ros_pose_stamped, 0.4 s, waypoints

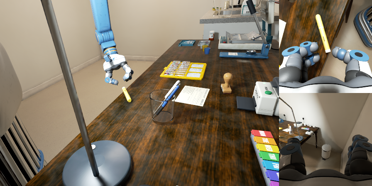R 440 -301 417, 45 89 -7, 89 -45 3, 115, tips 0 -72 116, 15 70 117, -15 70 117. L -72 558 51, 58 7 -81, -33 -89 -32, 28, tips 0 26 108, 15 -24 109, -15 -24 109. Camera 640 392 354, -84 29 -46, 37 93 -8
right_pose: {position: {x: 0.4397, y: -0.3006, z: 0.4167}, orientation: {x: -0.618, y: -0.391, z: -0.587, w: 0.348}}
right_gripper: {position: 0.1146}
right_thumb: {thumb_x: 0.0000, thumb_y: -0.0716, thumb_z: 0.1158}
right_index: {index_x: 0.0153, index_y: 0.0704, index_z: 0.1174}
right_middle: {middle_x: -0.0153, middle_y: 0.0704, middle_z: 0.1174}
left_pose: {position: {x: -0.0719, y: 0.5581, z: 0.0509}, orientation: {x: -0.927, y: 0.211, z: -0.290, w: 0.106}}
left_gripper: {position: 0.0275}
left_thumb: {thumb_x: 0.0000, thumb_y: 0.0259, thumb_z: 0.1077}
left_index: {index_x: 0.0153, index_y: -0.0241, index_z: 0.1092}
left_middle: {middle_x: -0.0148, middle_y: -0.0244, middle_z: 0.1094}

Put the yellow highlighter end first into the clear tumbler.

left_pose: {position: {x: -0.0487, y: 0.5599, z: 0.0205}, orientation: {x: -0.928, y: 0.208, z: -0.290, w: 0.108}}
left_index: {index_x: 0.0153, index_y: -0.0240, index_z: 0.1091}
left_middle: {middle_x: -0.0148, middle_y: -0.0245, middle_z: 0.1087}
